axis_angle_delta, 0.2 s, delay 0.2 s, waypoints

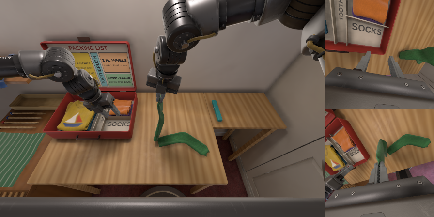R 478 12 304, 4 16 -99, -25 -95 -17, 3. L 483 243 192, 4 -24 -97, -1 -97 24, 50. Base. Head 0 52. Camera 125 0 691, 62 0 -79, 0 -100 0

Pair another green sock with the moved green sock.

right position: -0.1 -0.2 -0.9; rotation: 1.00 -0.04 0.04 0.7; gripper: 0.5
left position: 0.0 0.0 0.0; rotation: 0.23 -0.10 0.97 0.8
base: 0.0 0.0 -0.1
